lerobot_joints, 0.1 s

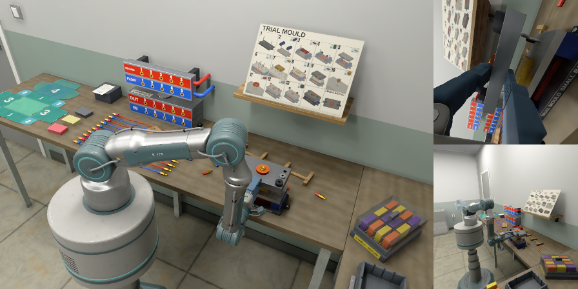R joints 59 69 113 106 93 88, 487 -301 122, 97 25 3, 3 1 -100, 27. Torso joints 307. Camera -377 -811 1059, 62 51 -60, 65 -76 2
{"j1.pos": 59.2, "j2.pos": 68.8, "j3.pos": 113.4, "j4.pos": 106.4, "j5.pos": 92.6, "j6.pos": 87.7, "grip.pos": 30, "t1.pos": 306.7}

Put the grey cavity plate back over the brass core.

{"j1.pos": 59.1, "j2.pos": 70.1, "j3.pos": 112.2, "j4.pos": 106.4, "j5.pos": 94.2, "j6.pos": 87.8, "grip.pos": 0, "t1.pos": 307.1}
